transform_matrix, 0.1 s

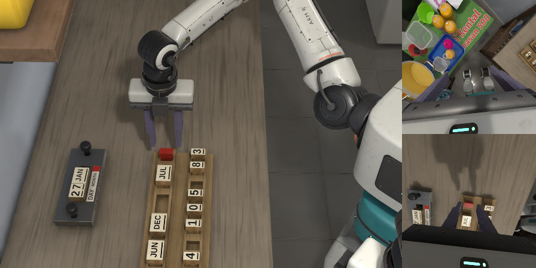R 253 -540 79, 0 0 -100, -64 77 0, 46. L 437 60 288, 0 0 -100, 0 -100 0, 128. Base. Camera 825 111 1072, -48 -46 -75, -67 74 -2
right matrix: -0.768 -0.640 0.004 0.253 -0.640 0.768 -0.003 -0.540 -0.001 -0.004 -1.000 0.079; gripper: 0.046
left matrix: 1.000 0.001 0.000 0.437 0.001 -1.000 -0.001 0.060 0.000 0.001 -1.000 0.288; gripper: 0.128
base: 0.000 0.000 0.000

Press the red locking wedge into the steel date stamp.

right matrix: -0.768 -0.640 0.000 0.253 -0.640 0.768 -0.001 -0.541 0.001 -0.001 -1.000 0.079
